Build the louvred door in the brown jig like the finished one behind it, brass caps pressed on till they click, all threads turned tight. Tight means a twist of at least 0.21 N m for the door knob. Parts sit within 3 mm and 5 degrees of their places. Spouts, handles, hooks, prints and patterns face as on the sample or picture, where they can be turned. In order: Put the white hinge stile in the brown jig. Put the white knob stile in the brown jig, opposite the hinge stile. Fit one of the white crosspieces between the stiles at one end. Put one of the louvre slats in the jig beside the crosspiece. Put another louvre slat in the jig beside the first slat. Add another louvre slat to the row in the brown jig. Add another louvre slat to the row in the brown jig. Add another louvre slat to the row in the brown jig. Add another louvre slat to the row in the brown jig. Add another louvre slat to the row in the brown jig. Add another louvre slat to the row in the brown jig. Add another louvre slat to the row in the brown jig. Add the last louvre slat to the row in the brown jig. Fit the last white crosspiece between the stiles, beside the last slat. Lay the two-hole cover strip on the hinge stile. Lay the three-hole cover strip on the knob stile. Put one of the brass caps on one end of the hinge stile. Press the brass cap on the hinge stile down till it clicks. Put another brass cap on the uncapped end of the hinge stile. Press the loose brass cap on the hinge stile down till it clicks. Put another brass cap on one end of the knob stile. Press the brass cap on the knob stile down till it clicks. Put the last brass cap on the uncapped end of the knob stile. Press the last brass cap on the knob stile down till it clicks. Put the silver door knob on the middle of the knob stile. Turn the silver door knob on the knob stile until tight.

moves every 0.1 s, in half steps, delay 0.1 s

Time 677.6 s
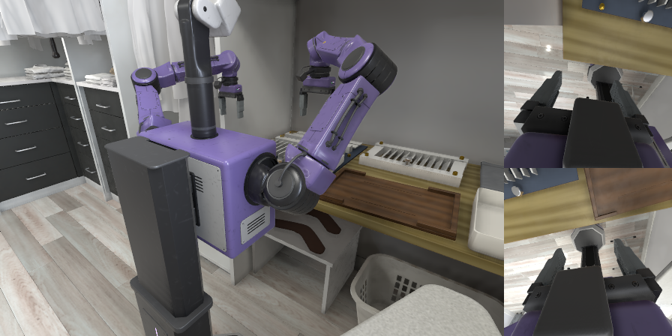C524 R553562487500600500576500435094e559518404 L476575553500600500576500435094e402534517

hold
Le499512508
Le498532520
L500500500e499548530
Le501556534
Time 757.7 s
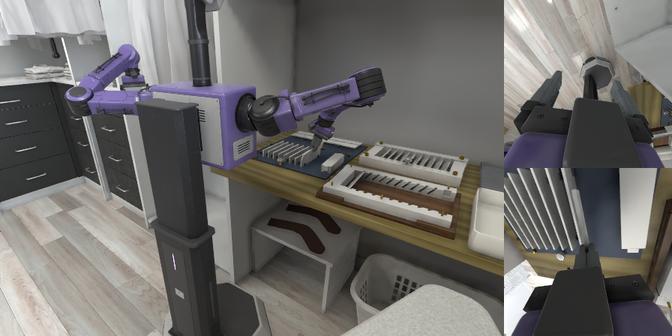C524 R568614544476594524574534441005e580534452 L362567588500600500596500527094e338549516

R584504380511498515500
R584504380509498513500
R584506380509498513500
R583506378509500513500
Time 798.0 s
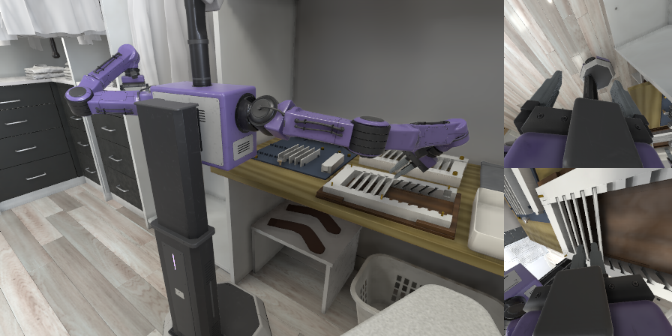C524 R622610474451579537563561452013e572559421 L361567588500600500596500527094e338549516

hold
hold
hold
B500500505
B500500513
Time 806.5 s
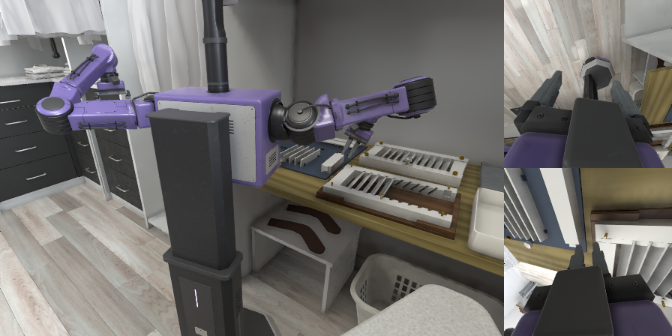C524 R594612526470594516579534449019e604537435 L361567532500600500589500546094e353549457

R403506609491506485500e456444640
R402506611491506485500e447458641
R402506611493506485500e436470640
R402504611493508485500e424476639
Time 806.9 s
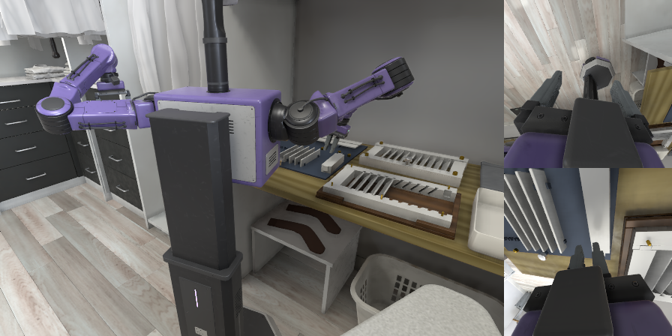C524 R580613542479597511580524445019e598527457 L361567532500600500589500546094e353549457

R401504609493508485500e416486634
R403504609491508485500e405496631
R403504609490508483500e397508626
R403504609491508485500e390522618
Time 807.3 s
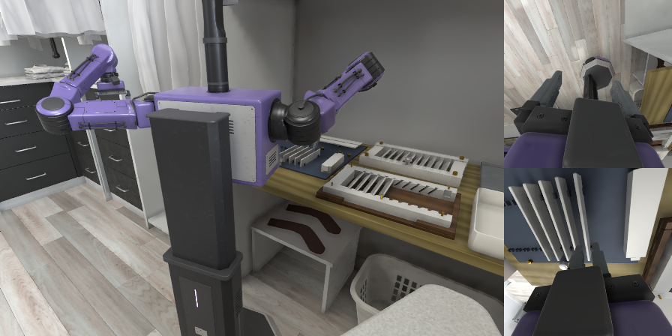C524 R565614559487599507579514440019e586524478 L361567532500600500589500546094e353549457

R405504605493506485500e387532607
R410506598493506487500e386544595
R419512586495504486500e393552582
R432518572495504488500
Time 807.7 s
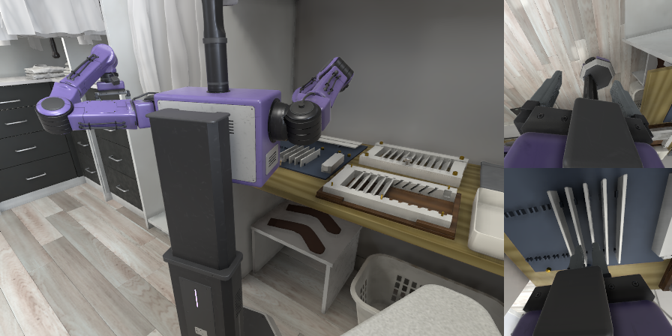C524 R551615575496600502578504437019e569528495 L361567532500600500589500546094e353549457

R452526550
R473532531
R489526513
hold
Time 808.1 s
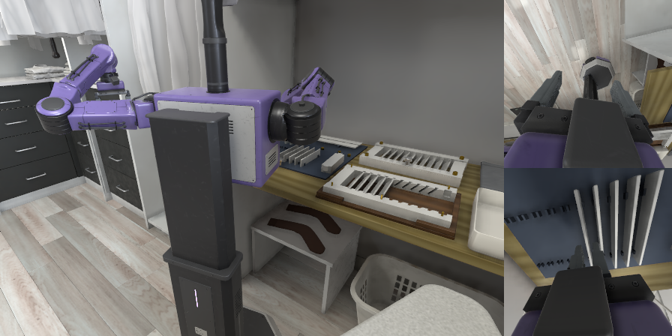C524 R544619583500600500577500436019e557537504 L361567532500600500589500546094e353549457

hold
hold
hold
hold
hold
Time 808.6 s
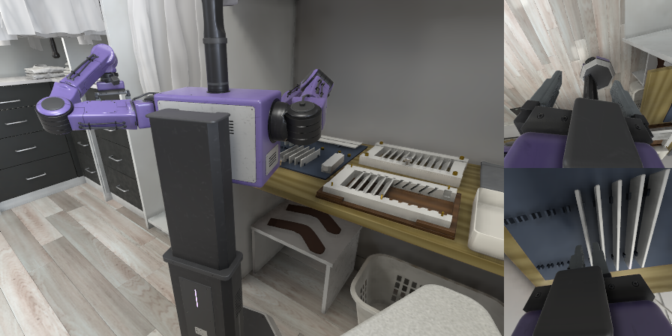C524 R544620583500600500577500436019e556538504 L361567532500600500589500546094e353549457

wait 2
R500518500
R500534502500502500500
R500546502
R500546502
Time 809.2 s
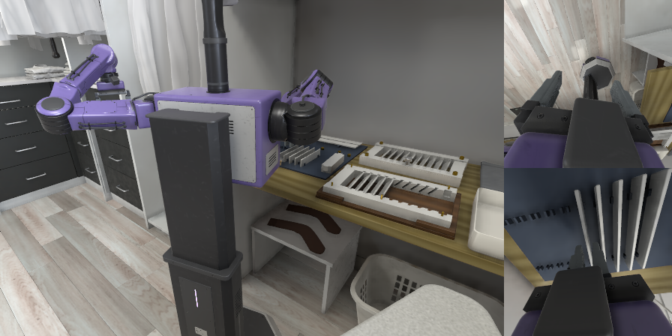C524 R544622583500600500577500436019e556539505 L361567532500600500589500546094e353549457

R500534500
hold
hold
hold
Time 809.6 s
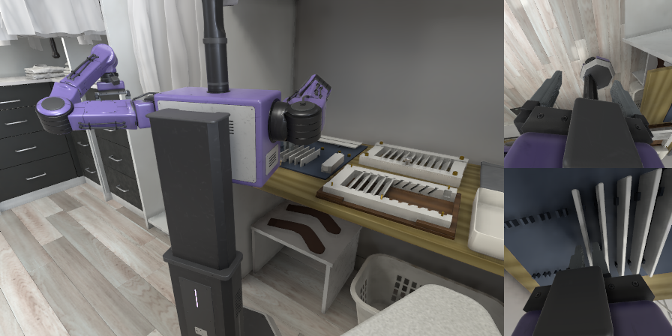C524 R544628583500600500576500435019e555543506 L361567532500600500589500546094e353549457

hold
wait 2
R500500500500500500481
hold
hold
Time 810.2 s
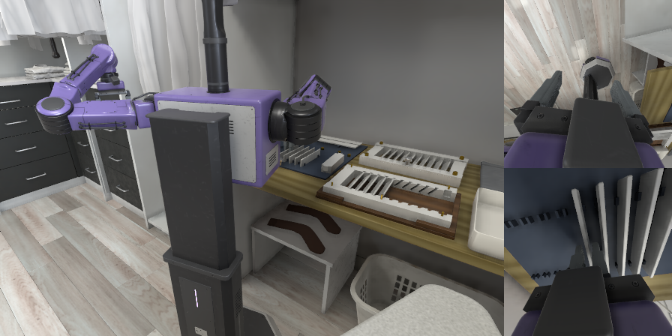C524 R544628583500600500576500436006e555543506 L361567532500600500589500546094e353549457

hold
R500498500
hold
R502482500
R502456500
R507432491
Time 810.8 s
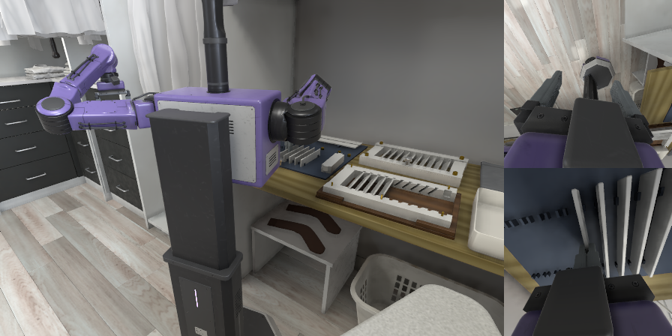C524 R544626583500600500576500435005e555541505 L361567532500600500589500546094e353549457

R516416478502500502500e536436473
R534426459505500506500
R556448435507498509500
R576472413509498511500
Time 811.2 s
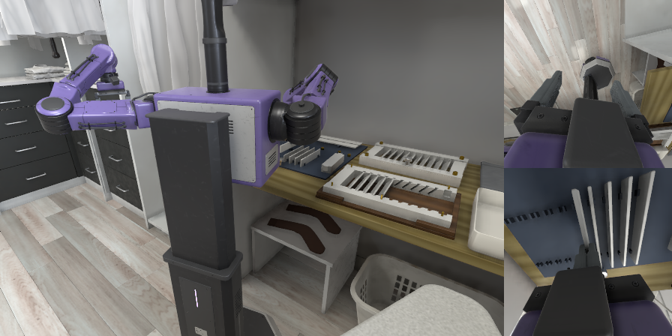C524 R547616580499600502576502436005e559534502 L361567532500600500589500546094e353549457

R589490396511498513500e617444397
R594498385511500515500e620458383
R596502381511500515500e617474371
R593502379511500515500
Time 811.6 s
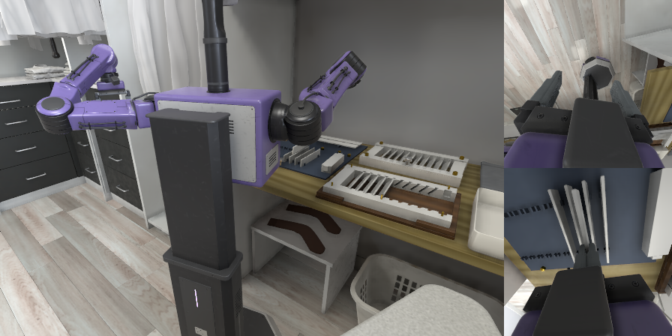C524 R562613562491599509576513436005e581523483 L361567532500600500589500546094e353549457

R593502379513498515500
R593504379513498515500
R593504379514498517500e582532340
R593504377511498515500e571550335
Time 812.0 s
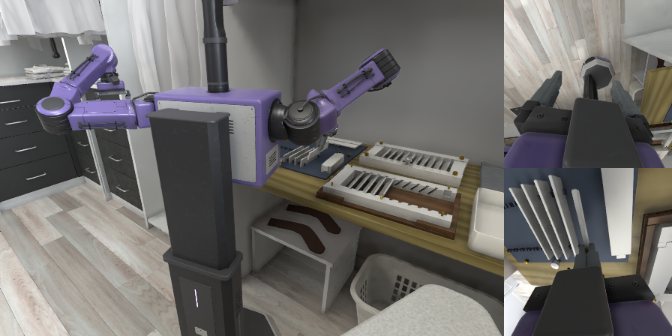C524 R575613546484598516575522438005e592522466 L361567532500600500589500546094e353549457

R593504377511498515500
R593504377511498515500
R593504375511500515500
R589504377511498515500e508656327
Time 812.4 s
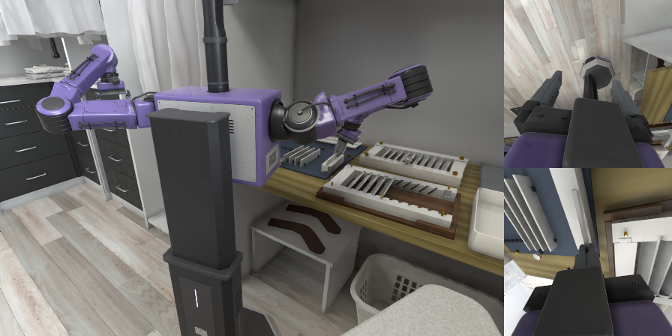C524 R590613527476595523574533441005e602531440 L361567532500600500589500546094e353549457

R582506382511498515500e486700343
R580508384511498515500e462712373
R584508382511498513500e443688399
R589508375509500513500e437644421
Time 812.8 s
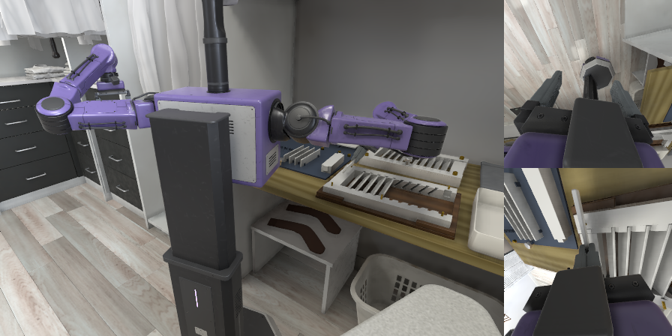C524 R603613510468590530571543444005e602558414 L361566532500600500589500546094e353549457

R593508369509500513500e438602435
R592506365509500513500e447568449
R592506365511500515500e458544460
R588506368511498515500e469524469
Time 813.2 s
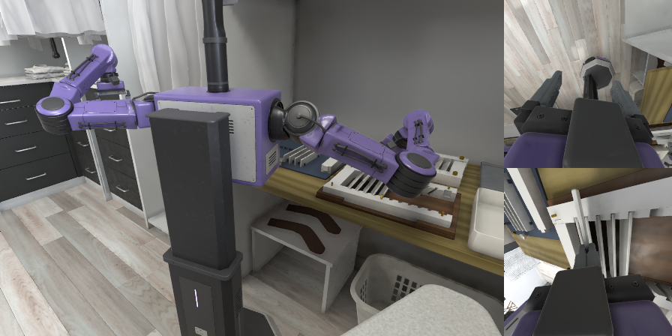C524 R616614491462585535568552448005e592577403 L361567532500600500589500546094e353549457

R585506376511498515500e480510478
R574510391509498511500e489502485
R555518419507500507500
R535522447503500506500
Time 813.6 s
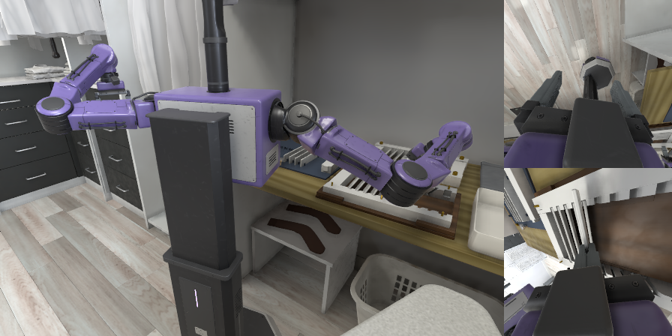C524 R629615472456580541564560452005e588581398 L361567532500600500589500546094e353549457

R518518472
hold
hold
hold
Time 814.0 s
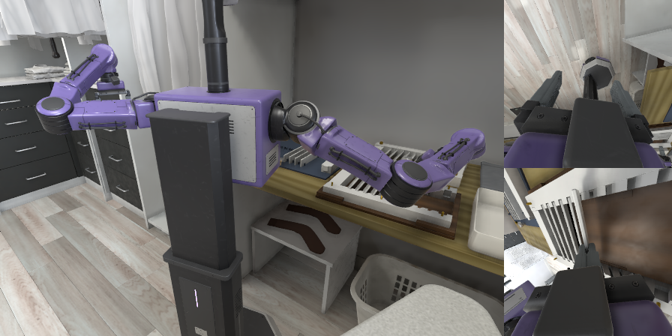C524 R632617468454579541563562452005e588581398 L361567532500600500589500546094e353549457

hold
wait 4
R496506502
R492510503
R488514501
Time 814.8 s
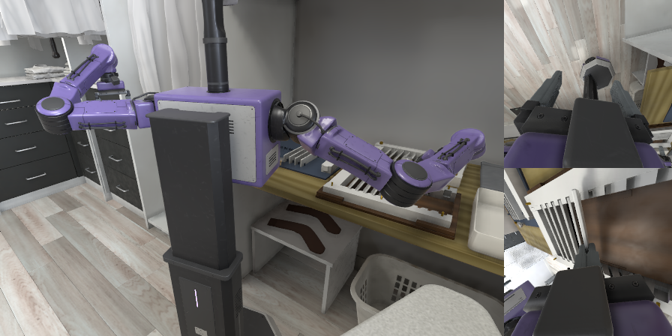C524 R632618468454579541563561452005e588581398 L361567532500600500589500546094e353549457

R488512499
R488512501498498500500
R488514503496496502500
R487524511496496502500
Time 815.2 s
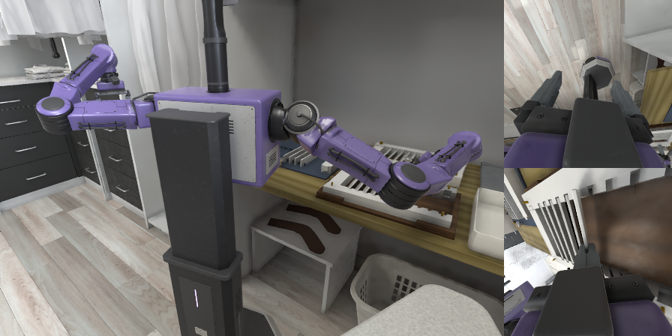C524 R630620468454579540563561452005e587582397 L361567532500600500589500546094e353549457

R484532518496496502500
R480536520496496502500e501514510
R480536520
R483528516
